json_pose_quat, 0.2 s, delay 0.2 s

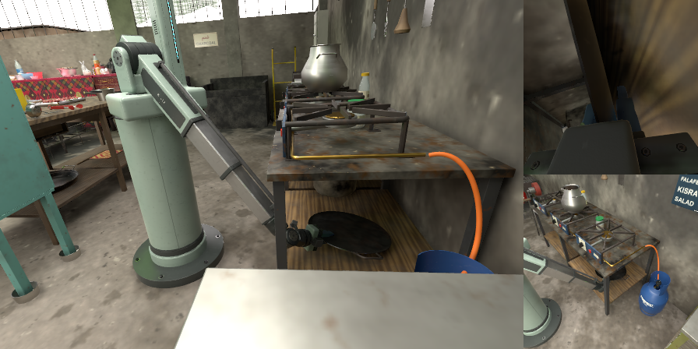R 676 414 264, 17 92 -35, -6 -34 -94, 18. Camera 1225 -344 954, -73 56 -39, 63 77 -6
{"arm": {"position": [0.676, 0.414, 0.264], "rotation": [0.568, -0.818, 0.077, -0.054], "gripper": 0.018}}

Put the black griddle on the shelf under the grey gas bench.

{"arm": {"position": [0.676, 0.414, 0.256], "rotation": [0.550, -0.830, 0.080, -0.050], "gripper": 0.043}}
